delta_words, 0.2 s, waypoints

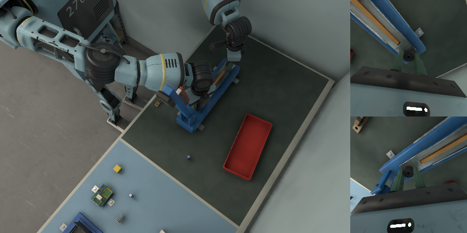R 53 966 448, -2 100 -4, 84 4 53, 25. L 194 967 638, 1 100 0, 3 0 100, 27. Base. Camera 1055, -3 92 38, 100 4 0

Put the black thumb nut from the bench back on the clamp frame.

R down 1 away 1 ccw 1 open 12 L left 1 down 1 near 1 tipaway 0 open 11 B500500500
